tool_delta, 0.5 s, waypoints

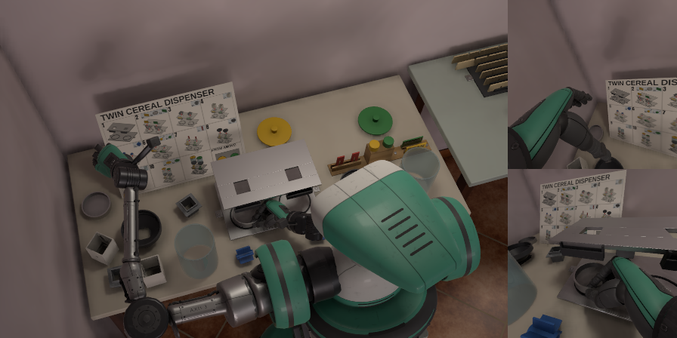R -32 1662 781, -67 73 -12, -27 -10 96, 0, tips 15 41 124, 16 52 126, 6 45 62, -10 43 56, -22 42 51. L -377 1365 825, 4 93 36, 79 19 -58, 96, tips 15 12 123, 21 -106 124, 4 -106 125, -13 -107 122, -28 -104 102. Base. Camera 2464, -2 86 50, 100 2 0

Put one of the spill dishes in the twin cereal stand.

R495504506500501500500t505524489i505474487m500500500r500500500l500500500 L500500499
